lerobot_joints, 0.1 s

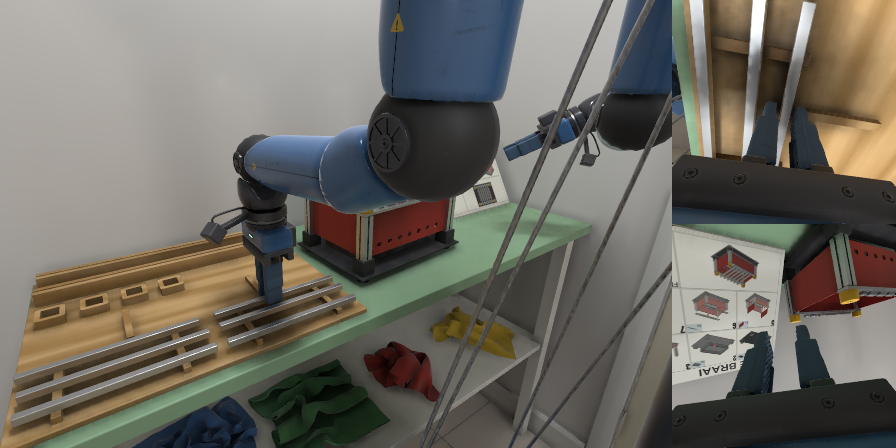R joints 68 -6 103 60 -105 -90, 360 -403 216, 70 49 -51, -57 82 0, 26. L joints 0 -5 90 0 -85 -93, 397 217 36, 0 0 -100, 100 -4 0, 17. Torso joints 845. Base. Camera -106 443 362, 76 -55 -35, -58 -81 0
{"right_j1.pos": 67.6, "right_j2.pos": -5.5, "right_j3.pos": 103.4, "right_j4.pos": 60.1, "right_j5.pos": -104.7, "right_j6.pos": -89.7, "right_grip.pos": 28, "left_j1.pos": 0.4, "left_j2.pos": -5.0, "left_j3.pos": 89.9, "left_j4.pos": 0.0, "left_j5.pos": -85.1, "left_j6.pos": -92.7, "left_grip.pos": 19, "t1.pos": 845.0, "forward.pos": 0.0, "left.pos": 0.0, "turn_left.pos": 0.0}

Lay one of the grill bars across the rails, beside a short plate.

{"right_j1.pos": 67.6, "right_j2.pos": -5.6, "right_j3.pos": 103.4, "right_j4.pos": 60.1, "right_j5.pos": -104.7, "right_j6.pos": -89.7, "right_grip.pos": 28, "left_j1.pos": -1.6, "left_j2.pos": -4.9, "left_j3.pos": 88.3, "left_j4.pos": 0.2, "left_j5.pos": -83.5, "left_j6.pos": -90.8, "left_grip.pos": 19, "t1.pos": 845.0, "forward.pos": 0.0, "left.pos": 0.0, "turn_left.pos": 0.0}
